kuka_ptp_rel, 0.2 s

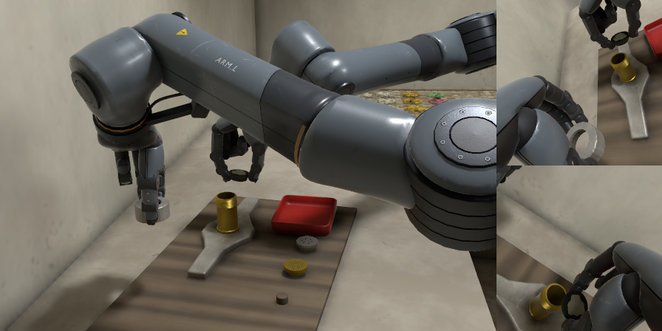R joints 68 10 -66 71 32 -74 67, 644 142 920, -1 0 -100, 99 15 -1, 15, tips 17 23 123, 25 66 125, 6 44 66, -13 42 59. L joints 38 54 -17 79 82 -76 -37, 654 344 943, 0 0 -100, -64 77 0, 38, tips 17 -18 123, 26 -73 125, 6 -73 125, -13 -42 56. Torso joints 647. Base. Camera 193 833 1230, 50 -80 -34, -85 -52 -4

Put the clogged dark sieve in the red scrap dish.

R: PTP_REL {A1 -5.57, A2 6.29, A3 0.03, A4 11.70, A5 -3.26, A6 -3.45, A7 2.41}
R: GRIP(0.2)
R: SET_index({index_x 0.0, index_y -1.1, index_z -0.8})
R: SET_middle({middle_x 0.0, middle_y 0.4, middle_z -1.4})
R: SET_ring({ring_x 0.1, ring_y 0.3, ring_z -1.9})
L: PTP_REL {A1 0.03, A2 -0.02, A3 0.02, A4 -0.21, A5 0.07, A6 0.00, A7 -0.17}
L: GRIP(23.1)
